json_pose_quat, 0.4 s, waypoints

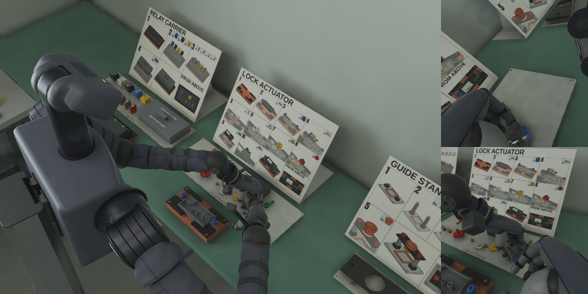R 421 -112 122, -18 56 -81, 95 31 0, 14, tips 15 26 124, 15 67 125, 6 43 74, -10 40 66, -21 39 60. L 523 -37 23, -8 -16 -98, -89 45 0, 6, tips 15 -31 124, 16 -60 125, 6 -44 73, -10 -40 65, -21 -39 59. Camera -113 -804 1388, 38 56 -73, 82 -57 -1
{"right": {"position": [0.421, -0.112, 0.122], "rotation": [0.250, -0.559, -0.768, -0.185], "gripper": 0.014, "thumb": [0.015, 0.026, 0.124], "index": [0.015, 0.067, 0.125], "middle": [0.006, 0.043, 0.074], "ring": [-0.010, 0.040, 0.066], "little": [-0.021, 0.039, 0.060]}, "left": {"position": [0.523, -0.037, 0.023], "rotation": [0.074, 0.523, -0.848, 0.046], "gripper": 0.006, "thumb": [0.015, -0.031, 0.124], "index": [0.016, -0.060, 0.125], "middle": [0.006, -0.044, 0.073], "ring": [-0.010, -0.040, 0.065], "little": [-0.021, -0.039, 0.059]}}

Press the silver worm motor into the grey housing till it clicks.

{"right": {"thumb": [0.014, 0.026, 0.124]}, "left": {"position": [0.511, -0.027, 0.051], "rotation": [0.078, 0.435, -0.896, 0.039], "gripper": 0.000, "thumb": [0.017, -0.046, 0.120], "index": [0.018, -0.047, 0.121], "middle": [0.006, -0.044, 0.069], "ring": [-0.010, -0.040, 0.060], "little": [-0.020, -0.039, 0.055]}}
